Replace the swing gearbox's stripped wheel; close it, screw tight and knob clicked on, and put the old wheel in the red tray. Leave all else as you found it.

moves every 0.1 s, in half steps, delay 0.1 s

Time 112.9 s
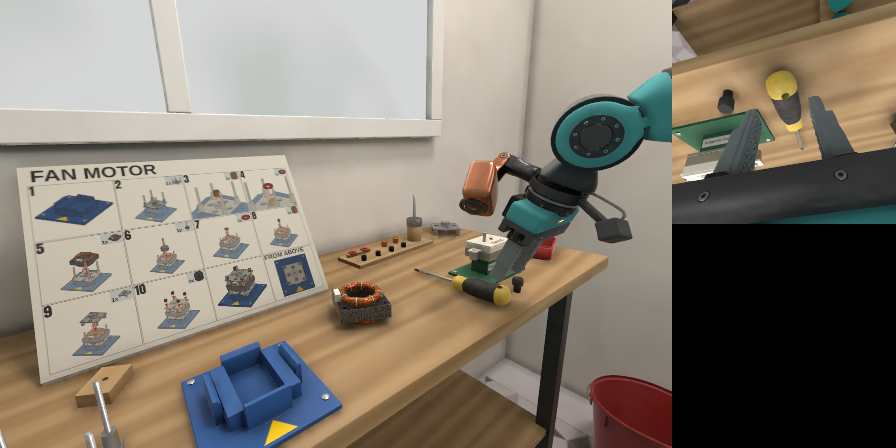C513 R566552367478592533416500445045

R487560521
R491544515500500500500
R496524508
hold
hold
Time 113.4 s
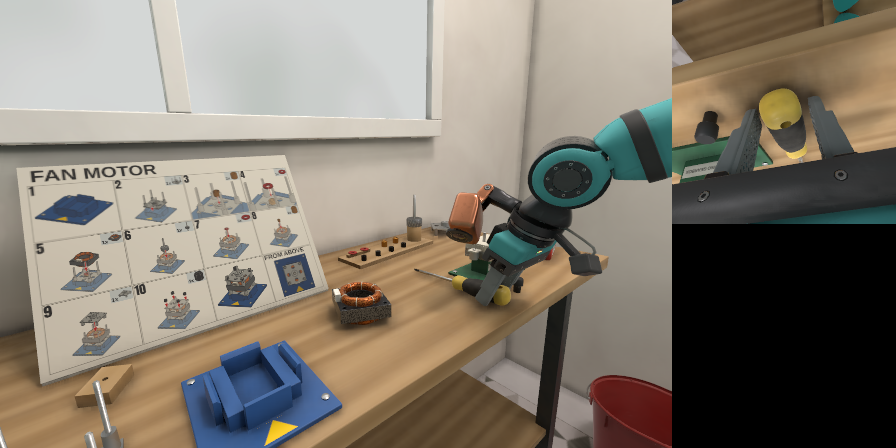C513 R564563371478592532416500445045

hold
R500498498500500500460
R500498498500500500460
R500498498500500500463
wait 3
R500470500500500500506
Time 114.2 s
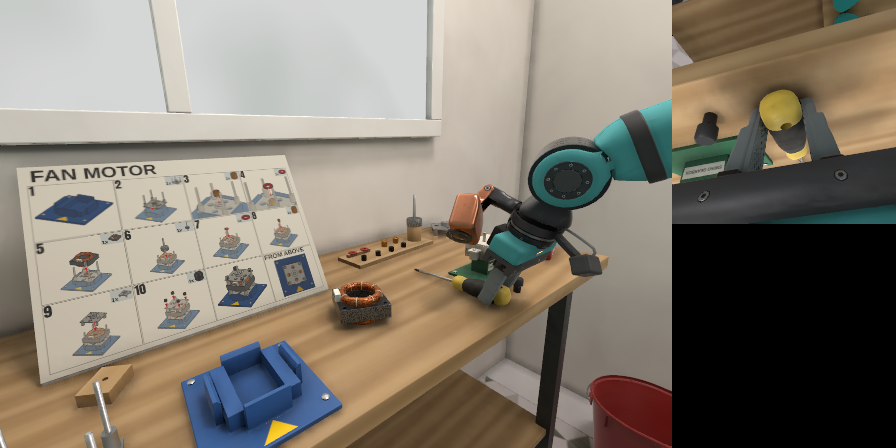C513 R564563371478592532416500445032

R500440502498498498500
R500408506492490496500
R499394514487478489500
R500394528477464479500
R500404540468450468500
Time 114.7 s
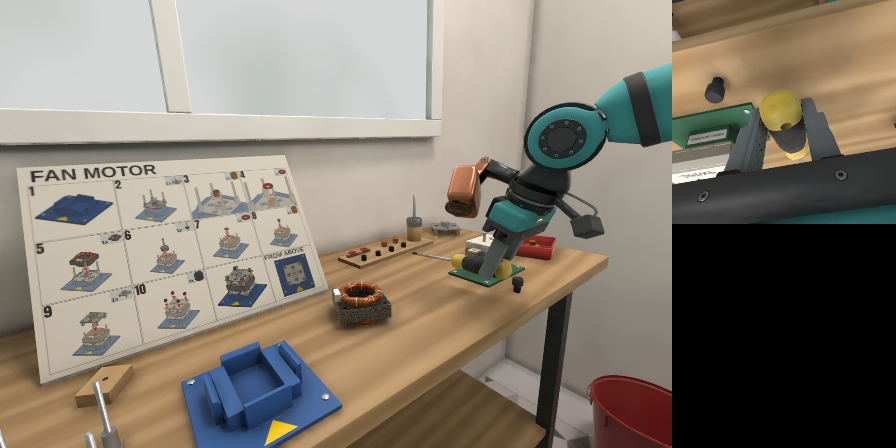C513 R564549372479594527420500440033

R501414548464442460500
R503418552467440456500
R507420553471440454500
R509426555477440451500
R509434557481440449500
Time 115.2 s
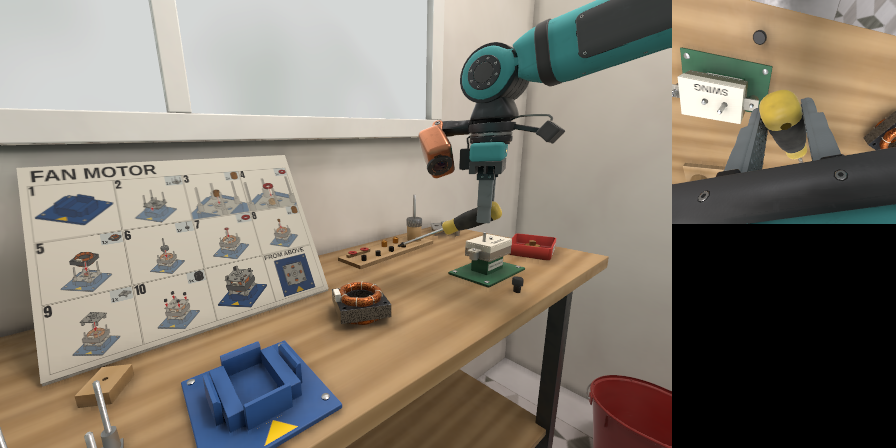C513 R564529382503600499453500412033

R508442561485440445500
R508450563491440443500
R508456565497440444500
R508464567503440444500
R506472568507440444500
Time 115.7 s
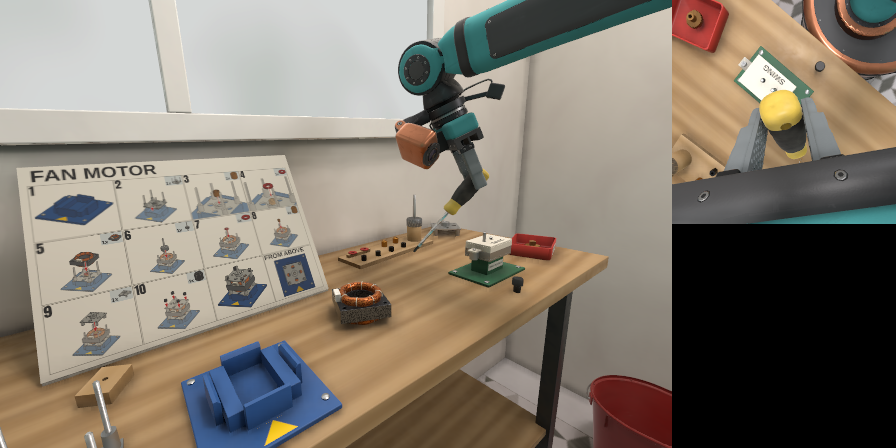C513 R566516396544590500499500400033

R504480572513438445500
R501486574517438447500
R498490574523438449500
R496496572527440454500
R494518558524450463500
